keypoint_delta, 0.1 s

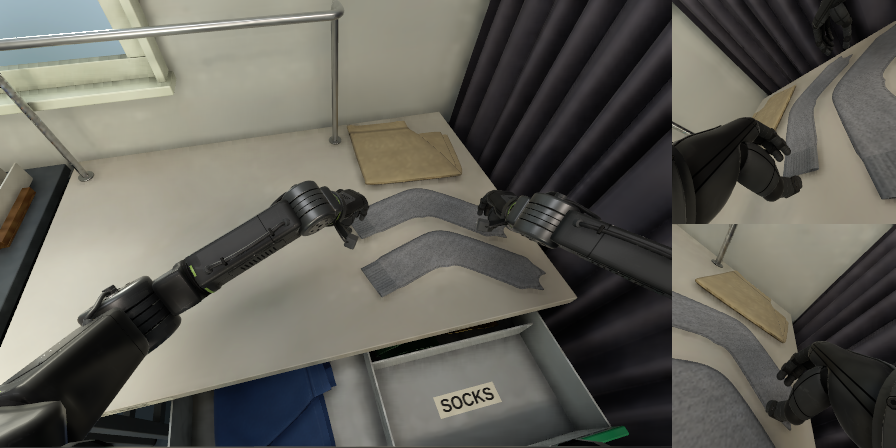R 327 537 417, 2 99 16, 12 -16 98, 28, tips 13 19 104, 18 59 106, 3 60 106, -11 60 102, -23 62 92. L 40 538 410, 10 99 13, -60 16 -79, 29, tips 13 -19 104, 18 -60 105, 3 -61 105, -11 -62 102, -23 -63 92. Base. Head 0 53. Camera 1392, 0 80 60, 100 0 0

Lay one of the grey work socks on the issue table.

R521517534498499487502506478t500500500i500500500m500500500r500501500l500500500 L526516540483498483499506482t500501500i500499500m500500500r500500500l500500500 B500500500
